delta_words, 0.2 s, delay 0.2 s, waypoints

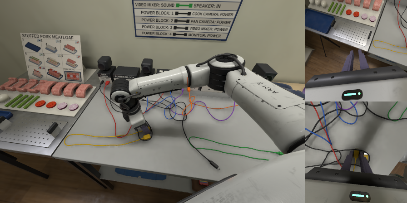R -31 490 312, 26 96 9, 34 0 -94, 27. L -475 339 141, -18 87 47, 93 0 37, 20. Base. Head -22 45. Camera 505, 0 71 71, 100 0 0

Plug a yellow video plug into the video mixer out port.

R right 0 tipaway 0 close 27 L right 0 B500500500 E501500
